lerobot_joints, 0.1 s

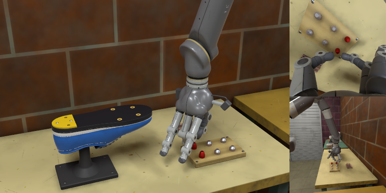R joints -4 45 -1 114 -3 24 -110, 538 19 45, 0 0 -100, -24 97 0, 19, tips 0 -23 158, 30 122 160, 0 20 160, -30 122 160. Torso joints 827. Base. Camera -113 767 626, 70 -59 -41, -65 -76 -1
{"j1.pos": -3.6, "j2.pos": 45.4, "j3.pos": -1.5, "j4.pos": 114.0, "j5.pos": -2.9, "j6.pos": 23.7, "j7.pos": -110.1, "grip.pos": 13, "thumb_x.pos": 0.0, "thumb_y.pos": -22.6, "thumb_z.pos": 158.2, "index_x.pos": 30.3, "index_y.pos": 121.6, "index_z.pos": 159.8, "middle_x.pos": 0.0, "middle_y.pos": 20.2, "middle_z.pos": 160.1, "ring_x.pos": -30.3, "ring_y.pos": 121.6, "ring_z.pos": 159.7, "t1.pos": 827.2, "forward.pos": 0.0, "left.pos": 0.0, "turn_left.pos": 0.0}

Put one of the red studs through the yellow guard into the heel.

{"j1.pos": -3.5, "j2.pos": 46.1, "j3.pos": -1.4, "j4.pos": 113.8, "j5.pos": -2.9, "j6.pos": 23.2, "j7.pos": -109.9, "grip.pos": 13, "thumb_x.pos": 0.0, "thumb_y.pos": -22.4, "thumb_z.pos": 158.2, "index_x.pos": 30.3, "index_y.pos": 125.3, "index_z.pos": 156.1, "middle_x.pos": 0.0, "middle_y.pos": 20.5, "middle_z.pos": 160.2, "ring_x.pos": -30.3, "ring_y.pos": 125.3, "ring_z.pos": 156.1, "t1.pos": 827.2, "forward.pos": 0.1, "left.pos": 0.0, "turn_left.pos": 0.0}
